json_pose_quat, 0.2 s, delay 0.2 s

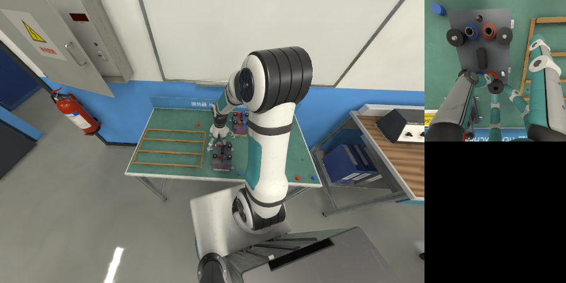R 481 -9 127, 0 -1 -100, 97 26 -1, 24, tips 0 -18 146, 93 -30 144, 12 17 147, -12 17 146, -90 -29 144. Base. Camera 12 167 828, 56 -16 -82, -27 -96 0
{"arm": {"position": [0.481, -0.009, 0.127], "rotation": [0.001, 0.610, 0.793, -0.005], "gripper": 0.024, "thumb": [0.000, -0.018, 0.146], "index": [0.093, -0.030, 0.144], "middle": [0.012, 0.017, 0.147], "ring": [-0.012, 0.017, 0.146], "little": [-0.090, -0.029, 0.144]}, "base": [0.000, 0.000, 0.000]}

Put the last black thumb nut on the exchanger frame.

{"arm": {"position": [0.481, 0.010, 0.119], "rotation": [0.000, 0.586, 0.811, -0.001], "gripper": 0.009, "thumb": [0.000, -0.006, 0.139], "index": [0.094, -0.030, 0.144], "middle": [0.005, 0.007, 0.141], "ring": [-0.005, 0.007, 0.141], "little": [-0.091, -0.030, 0.144]}}
